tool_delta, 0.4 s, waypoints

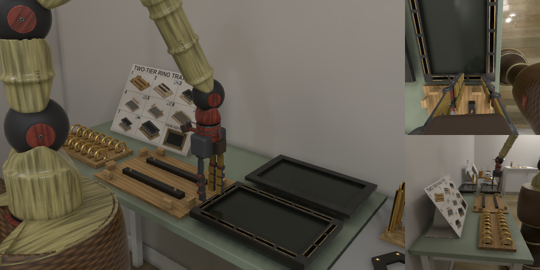R 29 567 1008, 3 100 6, -63 7 -77, 44. Base. Camera 635, 1 37 93, 100 -2 0

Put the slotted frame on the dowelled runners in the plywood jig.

R621558492502502500500 B500500500
